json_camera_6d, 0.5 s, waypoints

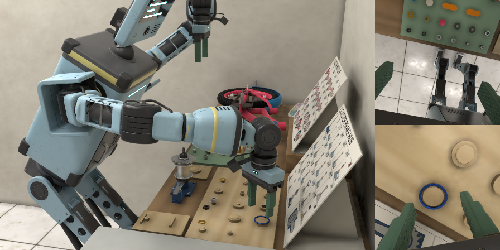R 194 217 1151, 0 95 32, -54 -27 79, 58. L 53 -260 1644, 1 95 32, -25 31 -92, 110. Base. Camera 627, -1 -95 -32
{"right": {"position": [0.194, 0.217, 1.151], "rotation": [-0.839, 0.177, -0.515, -0.544, -0.268, 0.795], "gripper": 0.058}, "left": {"position": [0.053, -0.260, 1.644], "rotation": [0.969, 0.071, -0.237, -0.247, 0.308, -0.919], "gripper": 0.110}, "base": [0.000, 0.000, 0.000]}

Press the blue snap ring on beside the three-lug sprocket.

{"right": {"position": [0.199, 0.220, 1.148], "rotation": [-0.838, 0.181, -0.514, -0.545, -0.260, 0.797], "gripper": 0.058}, "left": {"position": [0.053, -0.260, 1.644], "rotation": [0.969, 0.071, -0.237, -0.247, 0.308, -0.919], "gripper": 0.110}, "base": [0.000, 0.000, 0.000]}
